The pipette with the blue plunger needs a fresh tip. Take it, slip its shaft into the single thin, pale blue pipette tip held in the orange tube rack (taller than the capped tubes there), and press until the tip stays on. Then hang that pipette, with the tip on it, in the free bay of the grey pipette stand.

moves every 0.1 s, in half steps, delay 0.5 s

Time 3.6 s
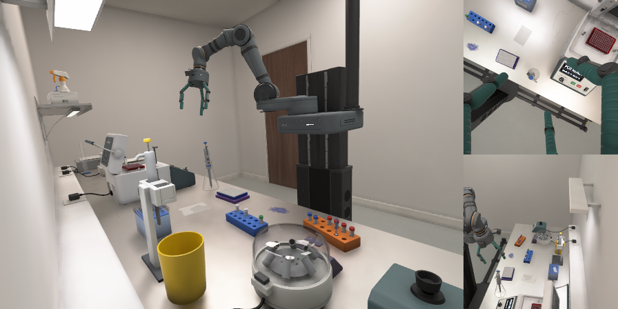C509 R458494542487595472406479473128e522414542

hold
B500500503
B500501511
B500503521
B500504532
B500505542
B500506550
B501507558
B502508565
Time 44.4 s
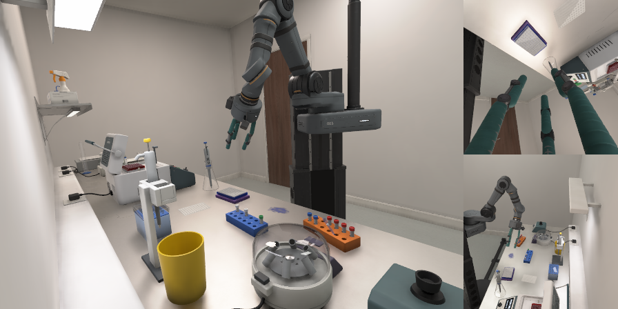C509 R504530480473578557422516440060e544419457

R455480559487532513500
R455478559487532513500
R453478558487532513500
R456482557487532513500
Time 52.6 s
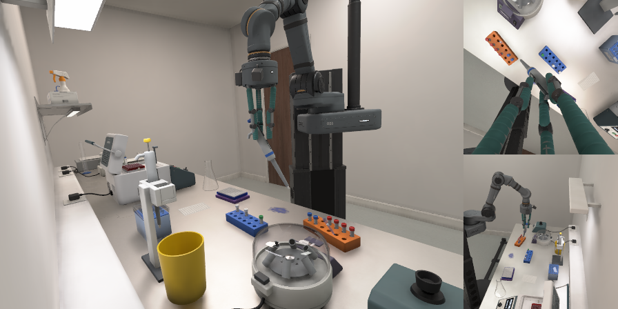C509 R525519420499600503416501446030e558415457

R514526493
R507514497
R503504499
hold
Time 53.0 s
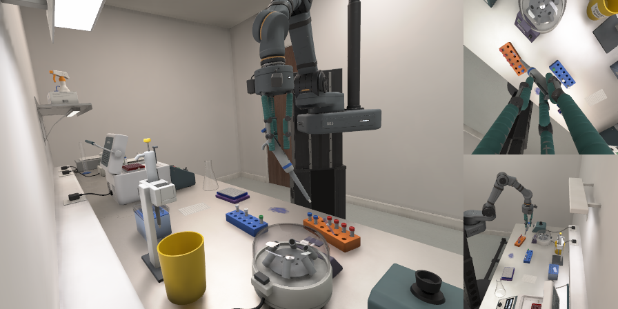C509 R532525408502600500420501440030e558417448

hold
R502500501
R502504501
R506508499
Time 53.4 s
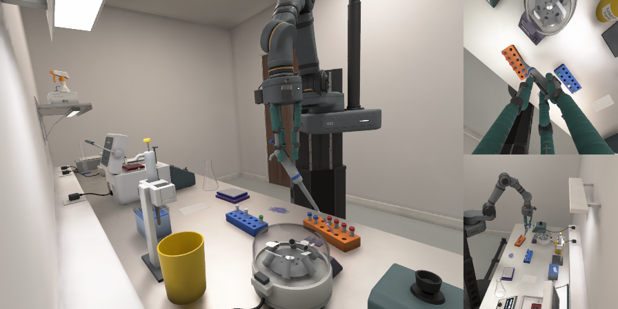C509 R537532405502600499420501439030e559419444

R507510500
R507510500
R504506501
hold
R500500500
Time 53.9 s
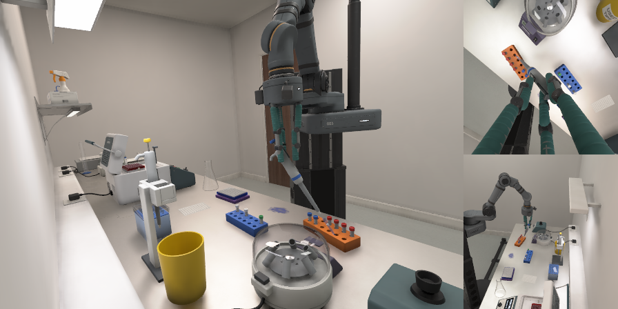C509 R537532405502600499420501439030e559419444

hold
hold
R501502498
R504506498
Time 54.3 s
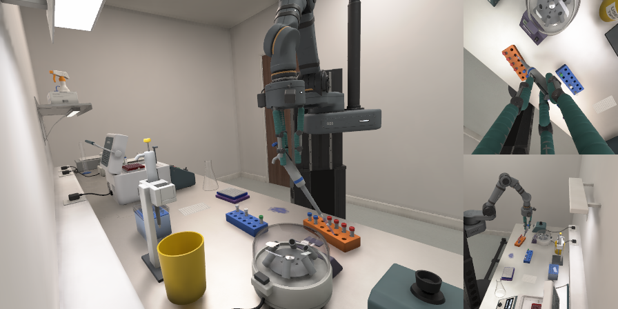C509 R539534405502600499421501439030e559420443

R505508496
R504506498
R503504499
R503504499
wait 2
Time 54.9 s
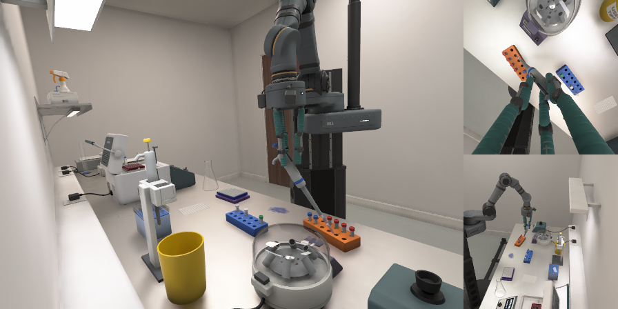C509 R539535405502600499421501439030e559420442

hold
R497494501
R493486503
R490478505499500502500
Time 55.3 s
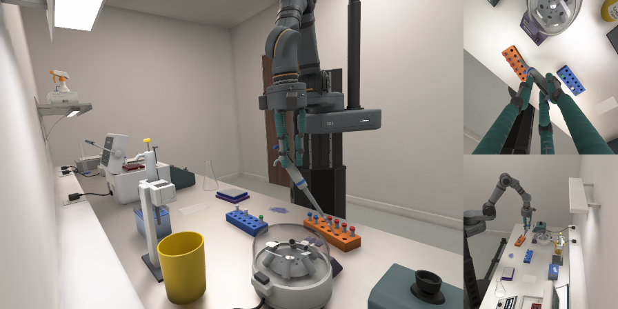C509 R540536405502600499420501439030e559420441

R492472505501500503500
R512466496505500510500
R536466485510500521500
R559468476513500528500
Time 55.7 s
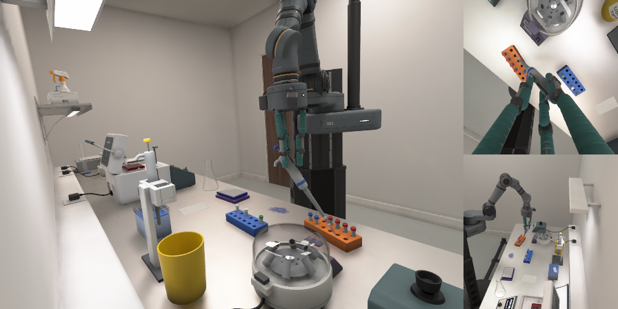C509 R540536404502600499421501439030e559420441

R568468473514500530500
R571472472514500533500
R572480470514500533500
R573488469513500532500
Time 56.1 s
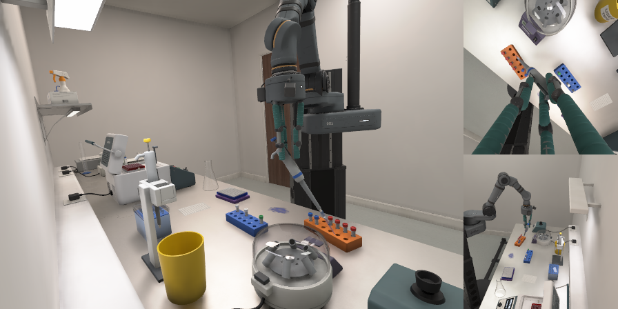C509 R538531405500600499420500439030e562418444

R572492470511500531500
R557494478510500525500
R540496486508500517500
R519498493
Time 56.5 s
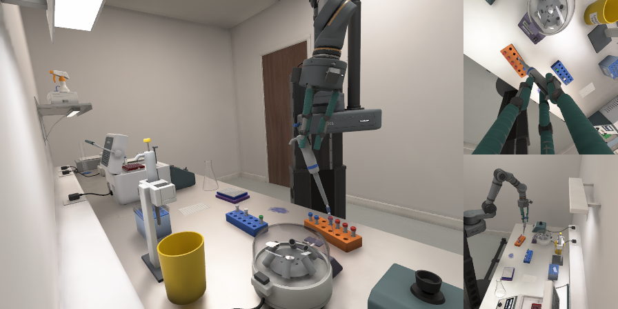C509 R552523400476597509422487439030e581416439

R504500498
hold
hold
hold
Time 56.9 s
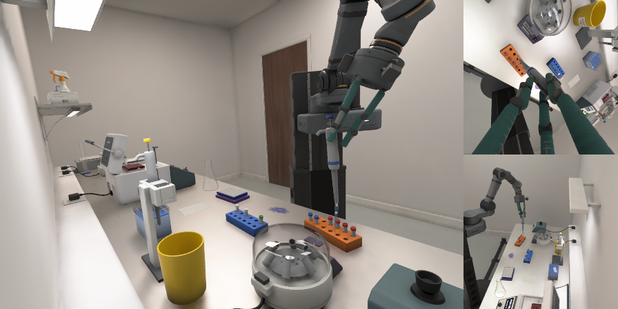C509 R566521394457589516426476437030e598420428

R500504500
R500510500
R500518500
R501524498
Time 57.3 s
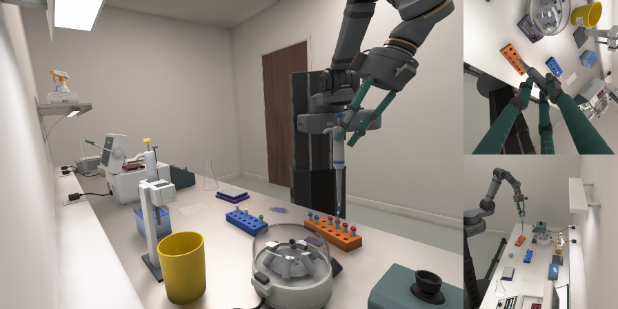C509 R569521393453586519427474437030e601421426

R501524498502500501500
R501522498
R498516499
R497510501
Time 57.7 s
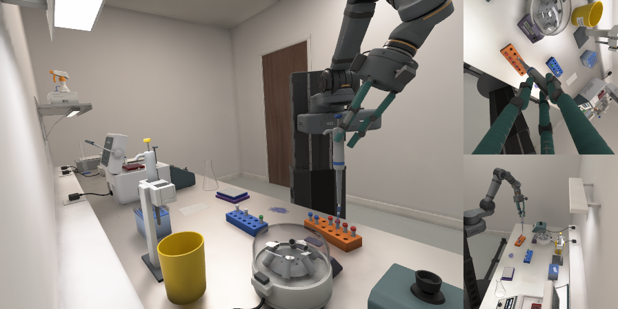C509 R569521393453586519427474437030e601422425

R494504501
R493504503
R493504503
R494504501
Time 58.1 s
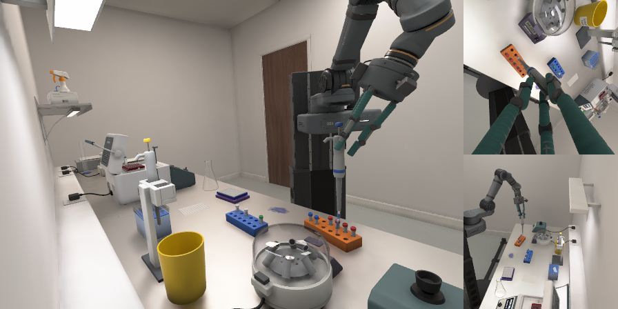C509 R569527392452586520427474437030e601424422

hold
hold
hold
R500504500
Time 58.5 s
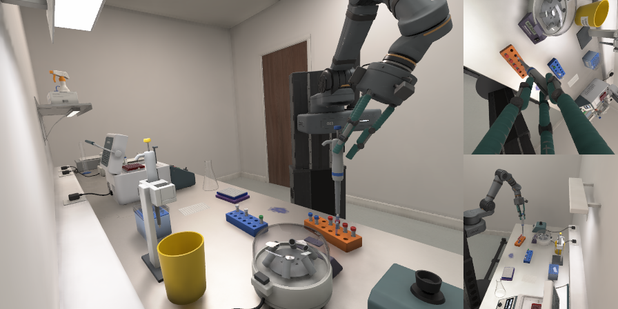C509 R569528393452586519427474437030e601424421

R500506500
R500510500
R500514500
R500516500
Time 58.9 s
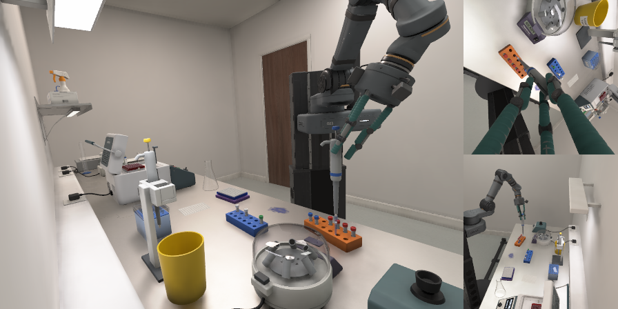C509 R568528393452586519427474437030e600424421

R500514500
R500512500
R500514500
hold
hold
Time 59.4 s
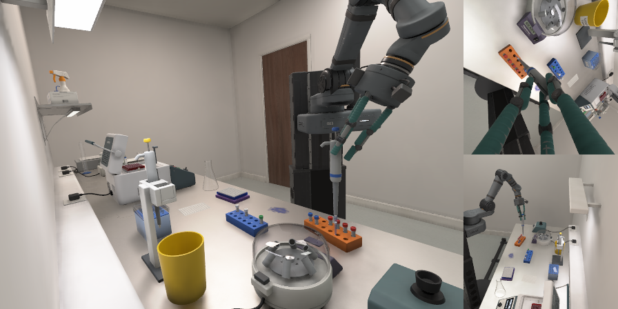C509 R568529393452585519427473437030e600425420

R498494499
R498472499
R497440501e487476535
R499416502
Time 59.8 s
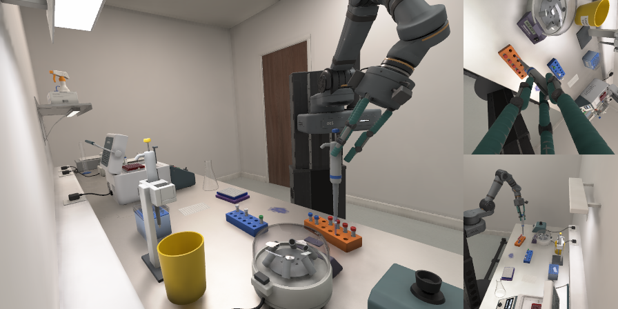C509 R568530393451585519428473437030e600425420

R499408502
R497410501
R486422500502494501500
R466436501502488501500
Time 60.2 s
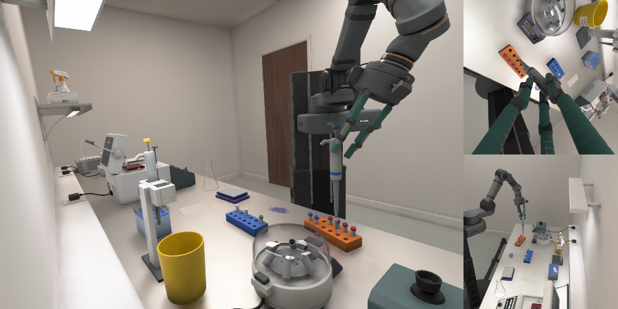C509 R567526393452586519427474437030e600424422

R439458506501480503500
R416478508499474502500
R402494508500468500500
R392500508500464500500
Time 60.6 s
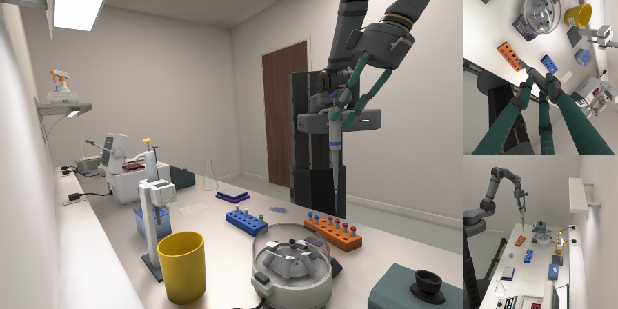C509 R567507393453586518428474436030e598418431

R389502509500462500500
R389502509500462500500
R390502507497462501500
R390502507497460501500
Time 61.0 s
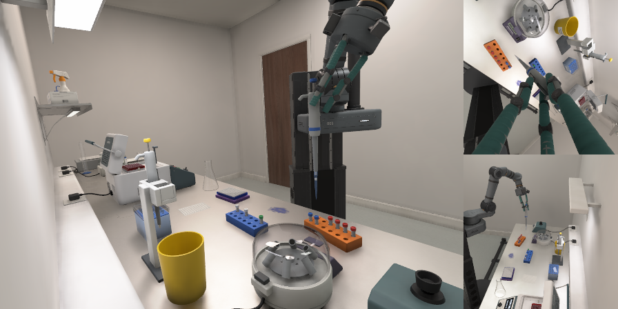C509 R555499394450586512437474427030e593414440

R391502510500460500500
R389502509500462500500
R390502507497462501500
R393504507497464501500
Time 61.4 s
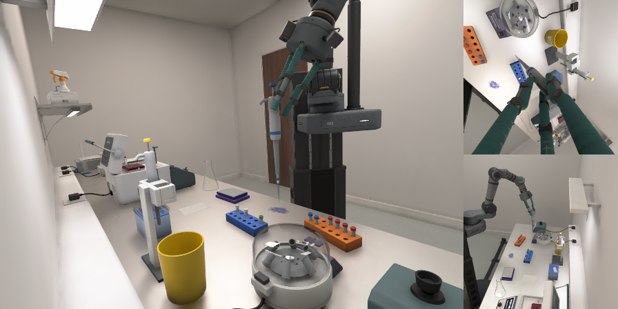C509 R528500396450586496463475411030e581412450

R400508504497468501500
R411514497499472502500
R424522491499476502500
R436532485499484502500
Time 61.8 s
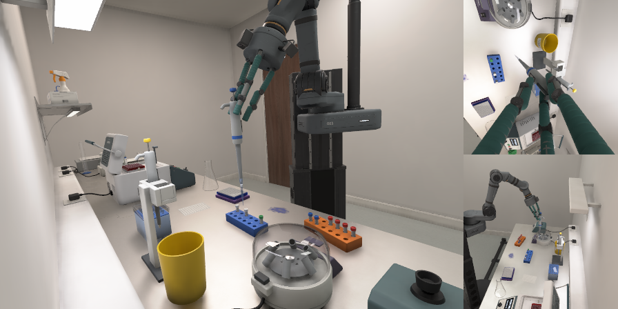C509 R504501397454587482491475404030e568412457

R449540479497490501500
R460546477
R474540478
R483530482500500500500
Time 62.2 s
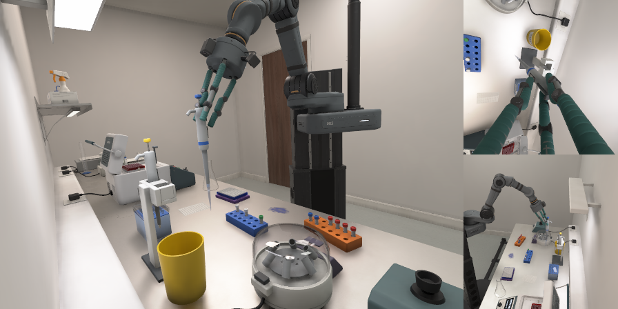C509 R483503398459587471513474404030e551416461

R495516490
hold
hold
hold
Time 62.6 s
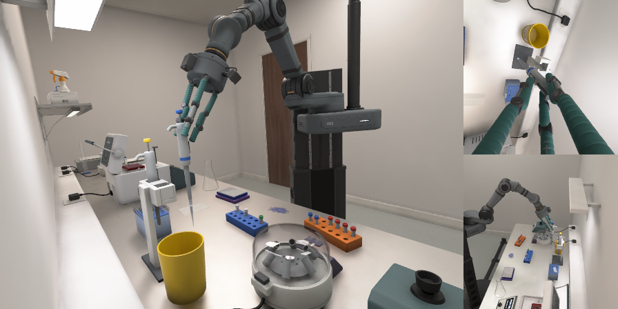C509 R472512394461586468519474405030e539423457

hold
hold
R494500494
R489500488
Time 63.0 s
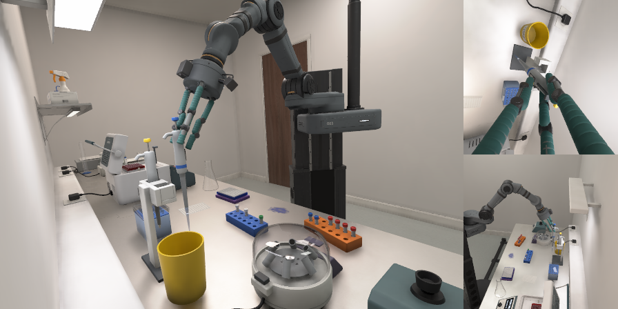C509 R471515392461586468519474405030e537425454

R481502478499500502500
R475504472
R471502471
R469502475
R470506480
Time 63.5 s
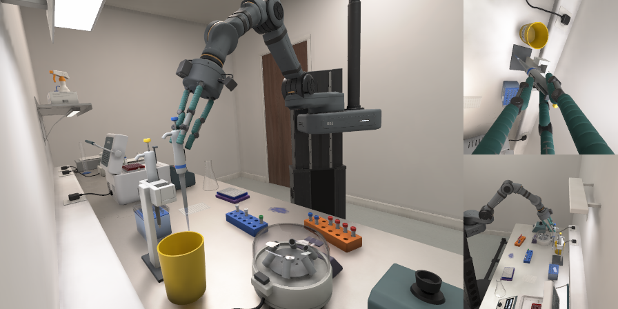C509 R470515392461586468519474405030e536426454

R478510483
R488516490
R495520497
R500522500
